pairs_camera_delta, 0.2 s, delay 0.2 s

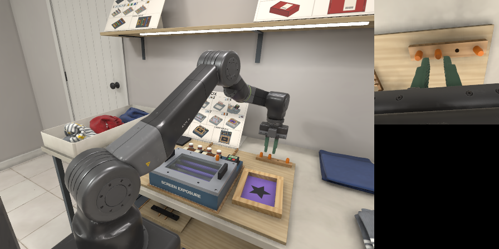R 373 114 899, -1 94 34, 87 18 -46, 23. Base. Camera 1286, 0 -94 -34

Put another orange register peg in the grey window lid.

position x=+1 y=+1 z=+1 rotation rx=+0.1 ry=+0.1 rz=-0.2 | base forward=+0 left=+0 turn_left=+0.0
